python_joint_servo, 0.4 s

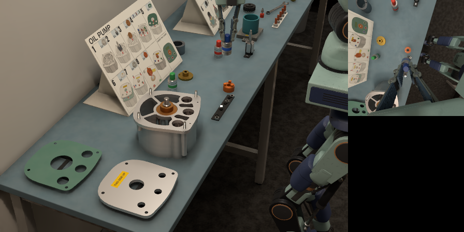R joints -27 7 -21 119 3 55 67, 409 48 242, 0 -1 -100, -88 -47 0, 19. Torso joints 388. Base. Camera -124 1621 1101, 34 -73 -59, -91 -42 -1
arm.servo_j([-0.466, 0.126, -0.358, 2.069, 0.046, 0.954, 1.162])
arm.gripper.move(0.019)
torso.move(0.388)
base.move(0.000, 0.000, 0.000)

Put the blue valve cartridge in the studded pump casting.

arm.servo_j([-0.626, 0.185, -0.277, 1.959, 0.059, 1.002, 1.398])
arm.gripper.move(0.010)
torso.move(0.387)
